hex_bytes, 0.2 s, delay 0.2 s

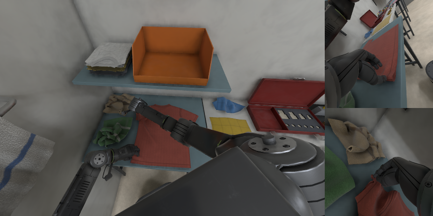R -182 650 495, -1 100 6, -32 -6 95, 0, tips 11 44 101, 19 46 105, 3 50 106, -11 41 103, -23 43 92. L -152 661 189, 17 98 10, -86 20 -48, 27, tips 12 -20 104, 18 -59 105, 3 -59 105, -11 -60 102, -23 -61 92. Base. Head -26 52. Camera 1475, 0 78 62, 100 0 0

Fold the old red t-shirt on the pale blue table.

800800800800800800FFF8008008008008008008008008008008008008008008007FE813852756807854A33800800800800800800800800800800800800800800800800800800800800
